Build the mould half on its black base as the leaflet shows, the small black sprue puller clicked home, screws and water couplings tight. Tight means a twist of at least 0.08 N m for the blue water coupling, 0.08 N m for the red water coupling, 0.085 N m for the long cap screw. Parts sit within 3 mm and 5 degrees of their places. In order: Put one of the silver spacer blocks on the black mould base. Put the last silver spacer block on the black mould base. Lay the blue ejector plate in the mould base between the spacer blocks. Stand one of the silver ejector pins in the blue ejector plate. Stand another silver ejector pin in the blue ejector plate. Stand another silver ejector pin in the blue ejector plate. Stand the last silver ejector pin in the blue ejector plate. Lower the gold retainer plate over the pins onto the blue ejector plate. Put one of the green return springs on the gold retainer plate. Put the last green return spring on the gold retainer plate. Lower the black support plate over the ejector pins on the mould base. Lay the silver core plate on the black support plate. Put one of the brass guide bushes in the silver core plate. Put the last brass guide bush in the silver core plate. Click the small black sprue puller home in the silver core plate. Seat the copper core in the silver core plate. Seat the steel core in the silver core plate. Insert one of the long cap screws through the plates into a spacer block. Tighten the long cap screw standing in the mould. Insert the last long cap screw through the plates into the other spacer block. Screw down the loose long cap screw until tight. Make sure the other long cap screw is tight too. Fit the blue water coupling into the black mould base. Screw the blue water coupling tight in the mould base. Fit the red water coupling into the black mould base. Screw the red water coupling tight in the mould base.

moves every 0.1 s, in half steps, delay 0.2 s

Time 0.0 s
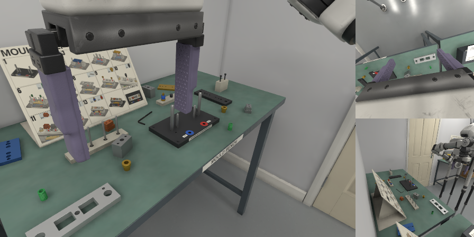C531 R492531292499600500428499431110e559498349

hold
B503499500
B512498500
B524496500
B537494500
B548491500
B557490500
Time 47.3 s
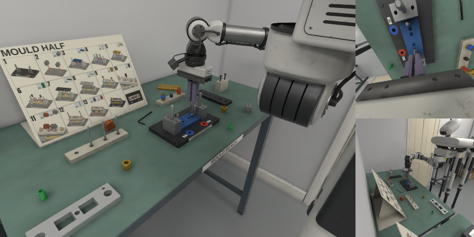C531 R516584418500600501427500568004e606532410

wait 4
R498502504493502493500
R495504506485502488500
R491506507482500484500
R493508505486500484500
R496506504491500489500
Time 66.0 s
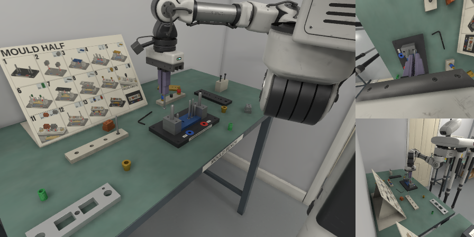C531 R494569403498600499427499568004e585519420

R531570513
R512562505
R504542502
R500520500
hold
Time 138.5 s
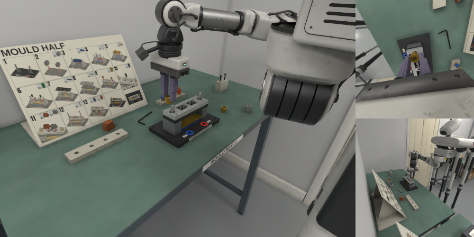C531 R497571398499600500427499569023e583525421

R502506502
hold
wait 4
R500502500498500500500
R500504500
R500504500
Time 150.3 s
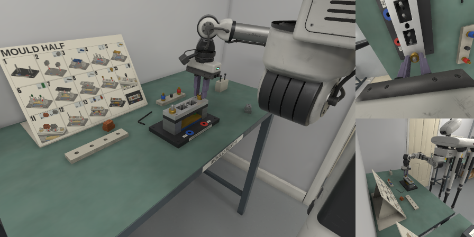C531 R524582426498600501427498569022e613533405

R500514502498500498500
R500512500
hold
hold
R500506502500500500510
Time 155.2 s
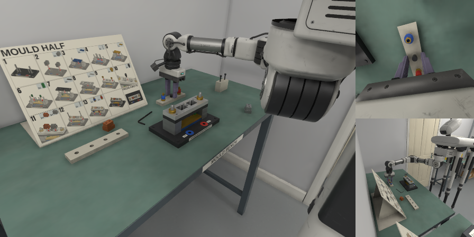C531 R497602467498600500427499568031e578541424

hold
hold
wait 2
R500478498
R503456492
R507440471498498500500
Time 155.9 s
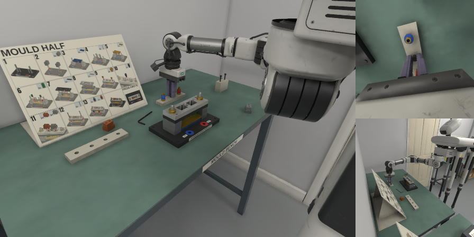C531 R497602467499600500427499569012e578541424

R514438445e533476489
R520438424e546478485
R525446412
R526448406
R526456402498502500500
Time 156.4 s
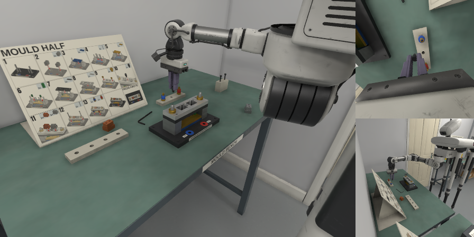C531 R500588457499600500426499568012e584536422

R524460402
R524464400
R527470398
R526480400
R523502412
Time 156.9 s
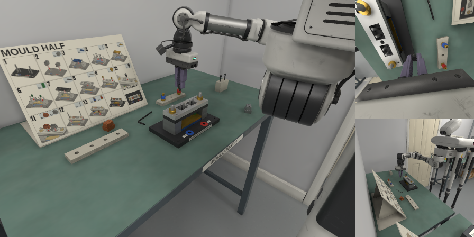C531 R506577433498600500427499568012e596529417

R517522431
R510532459
R504528482
R501518494
R500508498
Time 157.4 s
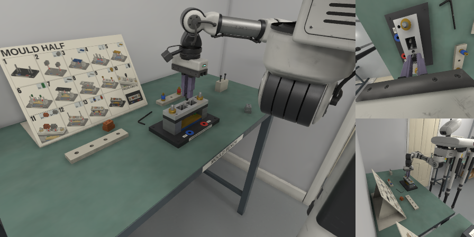C531 R511578413499600499427499568012e602529413

hold
hold
hold
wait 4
R500500500493500491500
R500500500488502483500
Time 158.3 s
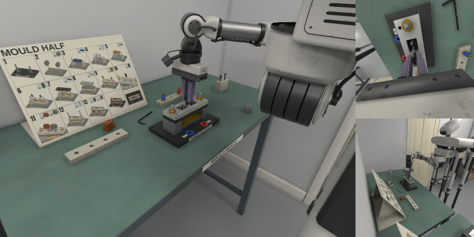C531 R511580413499600499427500568012e602531413

R500504500484502480500
R500506502484500482500e464482516
R500506502e481474506
R498504502496500496500e490472501
R498502502e496486500
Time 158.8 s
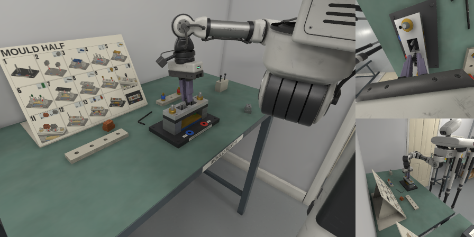C531 R511581413512599488429517568012e596528416

R498502504502500502500e502496498
R498502502507500509500
R500502500515500514500
R502504498518500518500
R502504498516500518500
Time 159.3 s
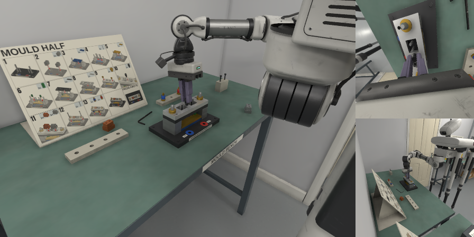C531 R511582413509599490428513568012e595524416

R502502498509500511500
R502500498504500504500
hold
hold
R500506500
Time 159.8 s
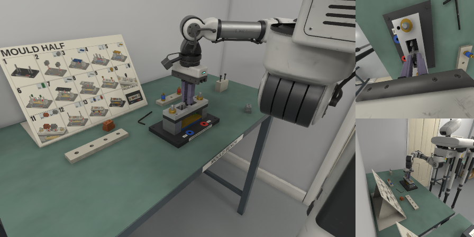C531 R511582413499600500427499569012e603526412

R500510500
R500512500
R500510500
R500514500
R500516500
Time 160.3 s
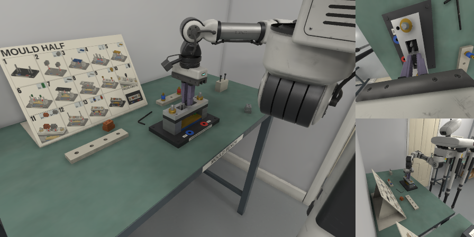C531 R511583413499600500428499569012e603526412

R500516500
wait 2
R500508500
R500500500500500500500
R500498500
R500496500
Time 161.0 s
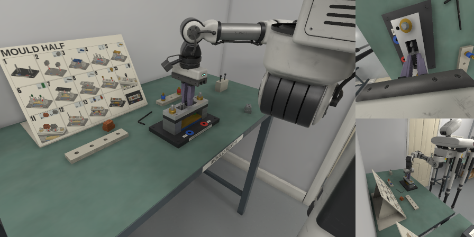C531 R511584413499600500428499569012e603527412

R500494500
R500492502
hold
hold
hold
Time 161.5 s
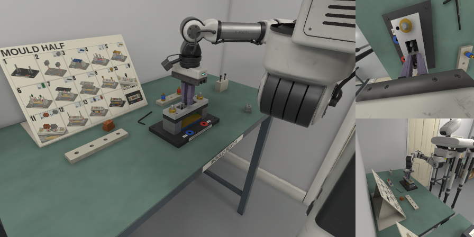C531 R511583413499600500428499569012e603526412

hold
hold
R500500500
R500502500
R500504500
R500504500
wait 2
R500502500500500500510
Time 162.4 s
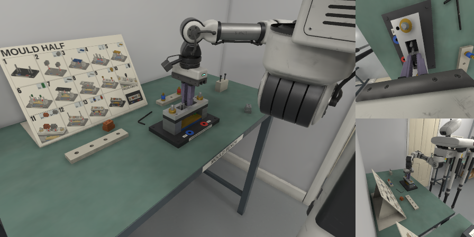C531 R511584413499600500428499569012e603527412

R500502500500500500509
hold
hold
R500500500
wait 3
R494478499500500500515
R482460498
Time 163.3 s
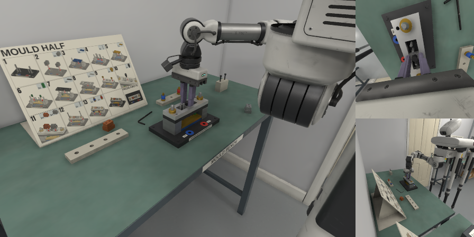C531 R511584413499600500428499569021e603527412

R450464495500496500500
R417486489500492500500
R395506487500488500500
R389518487500486500500
R389524487500486500500
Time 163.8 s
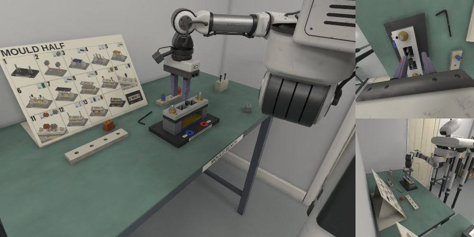C531 R502578412499600500426499567036e593523417

R391528487500486500500
R391530489502488500500
R391530487502488502500
R391530487500488502500
R393530487500488502500
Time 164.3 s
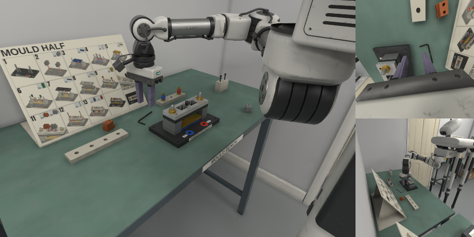C531 R471584408500600500418500557036e557525426

R403530490500488500500
R418532492502490500500
R446530494502494502500
R470526497
R490516501
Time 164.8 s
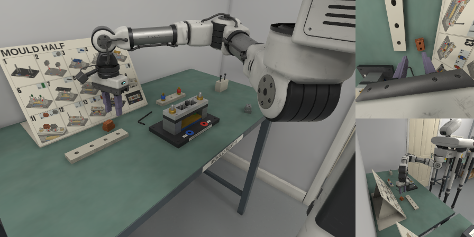C531 R446592404500600500413500549036e534530424

R496506500
R500500500500500500500
R500500500
hold
hold
hold
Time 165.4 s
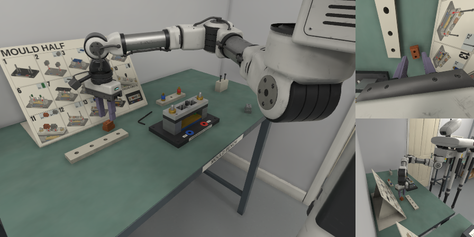C531 R444595404499600500412499548036e533531424

R500518502
R500536502498498500500
R498540502
R498528500
R500514498
hold
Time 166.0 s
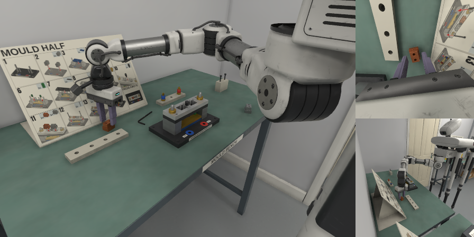C531 R444601405499600499412500548036e533534424

hold
hold
R500500502500500500464
hold
R500500500
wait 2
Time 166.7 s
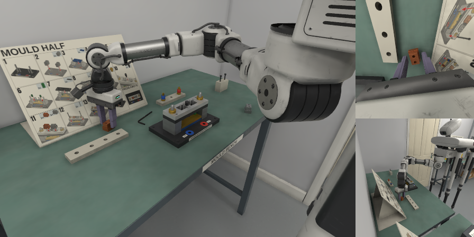C531 R444602405499600499412500548036e533535424

hold
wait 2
R510480501
R526460501
R552446503500506500500
R576442504498510500500
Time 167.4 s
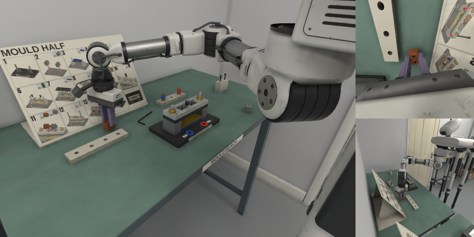C531 R446599405499600499412500547020e535532425

R592442505498512500500e594472508
R600444504500512500500e604478505
R602446505500512500500e603474497
R602444505498514500500e604470489
R602448505498514498500e604472483
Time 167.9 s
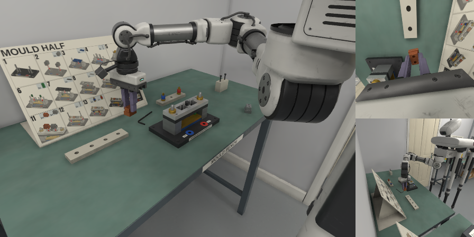C531 R469584406498600499417499556020e559525426

R604448505498516498500e607478477
R606454505498518500500
R606464505498518500500
R596484506500512500500
R582506504
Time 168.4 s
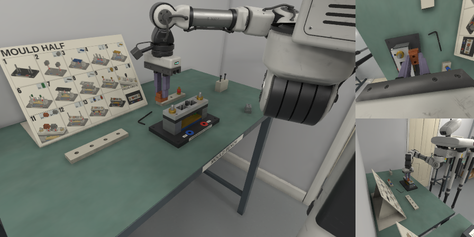C531 R493573407498600498425499566020e581521421

R552520503
R524524502
R506518501
hold
hold
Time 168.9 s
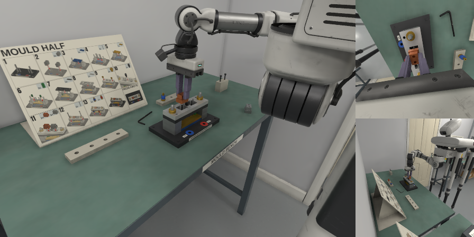C531 R507576408498600499427499569020e599523414

hold
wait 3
R500500500500500498500
R500502500
R500506500
R500510500
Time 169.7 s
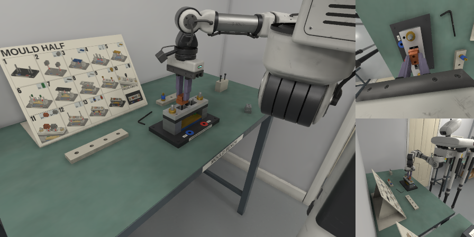C531 R507576408498600499427499569020e599523414

R502514500498500496500
R502514502499500492500
R502512502499500492500
R502510500499500494500
R500508500500500496500
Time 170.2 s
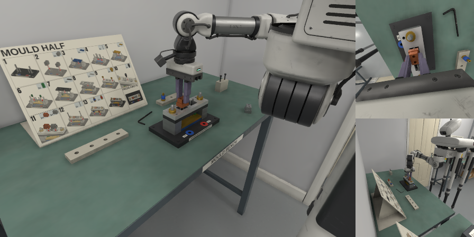C531 R507579408502600498427502569020e597524415

hold
R496502500
R494502499
R494504499
R494502499
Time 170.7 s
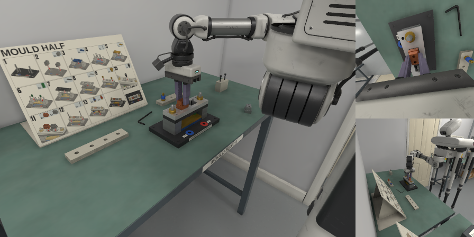C531 R507581408505600498427505569020e594523416

R494502499500500504500
R496502500501500508500
R500502500501502510500
R502504500501502510500
hold
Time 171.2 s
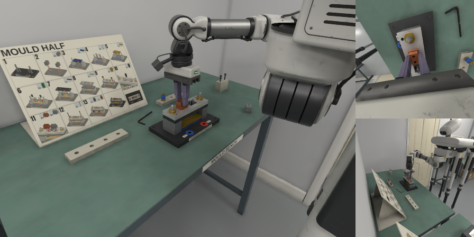C531 R507582408503600499427503568020e596524416

hold
hold
R500504500
R502510500
R502512500
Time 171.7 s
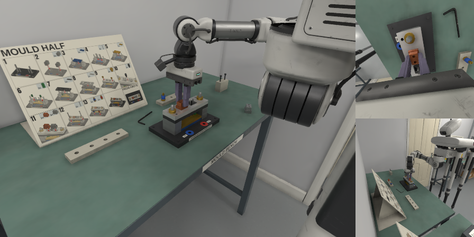C531 R507582408499600499428500569020e598525415

R500510500
R500506500
hold
hold
R500502500500500500510
R500502500500500500509
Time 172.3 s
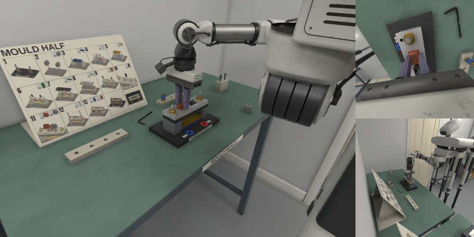C531 R507584408499600499428500569020e598527415

hold
hold
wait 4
R502478500500500500507
R508456503
R531446515
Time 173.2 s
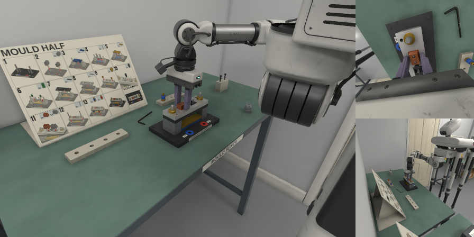C531 R507584408499600499428500569029e598526415

R557452530500498498500
R580468542500490500500
R590484547500478500500
R595500550500472500500
R595508550500470498500
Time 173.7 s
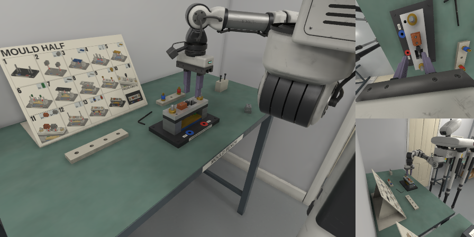C531 R520573415499600499424500565036e612525405

R596514548500472498500
R596516548500476500500e555512437
R596520548500476500500e551496435
R595522550502474498500e544502440
R593526550502470498500e535516449
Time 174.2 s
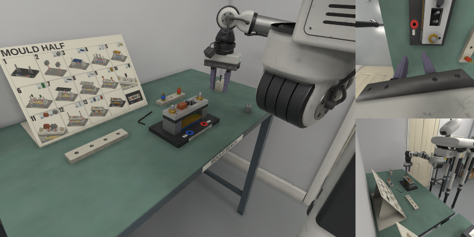C531 R542576426499600499412500547036e625530392

R592530548500468500500
R590536545500474500500
R586542543502484500500
R571550537
R553554528500498498500
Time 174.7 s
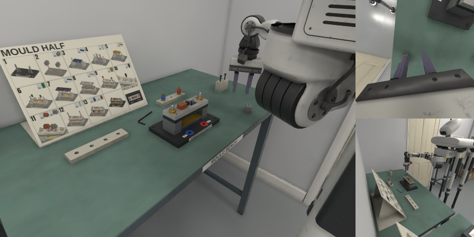C531 R568584440500600500403500523036e635536378

R531546515
R513532507
R504516502
R500506500
hold
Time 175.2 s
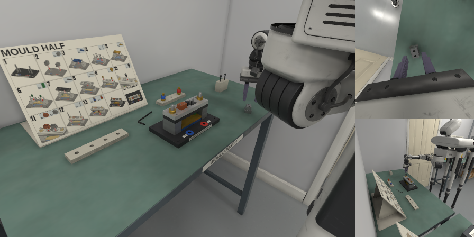C531 R578594445500600500402500521036e636540376

hold
hold
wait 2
R500518500
R500536500502500502500
R498540500
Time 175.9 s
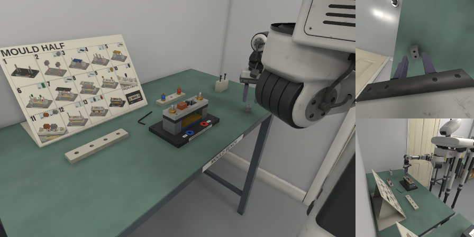C531 R578595445500600500402500521036e636540376

R500526500
R500514500
hold
hold
hold
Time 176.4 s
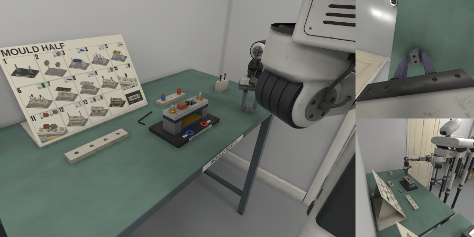C531 R578602445500600501402499521036e636544375

R500500500500500500464
hold
hold
hold
hold
hold
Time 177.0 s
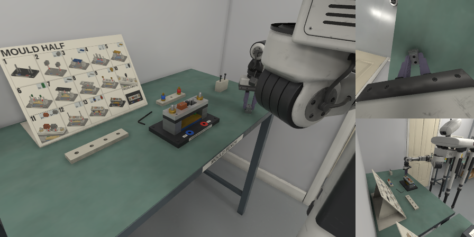C531 R578602445500600501402499521020e636544375

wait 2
R496478498
R488456495
R469436487
R450430479500502500500
R431432471500510500500
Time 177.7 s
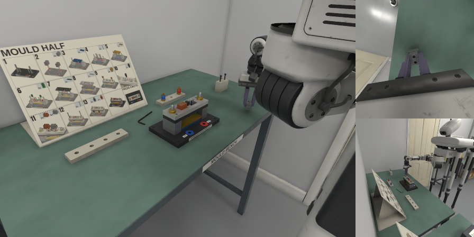C531 R576597445500600501402499521020e636542375

R419440466500520500500e480474536
R414448461500528500500
R410452459500532500500
R408456458498530500500
R406460458498528502500
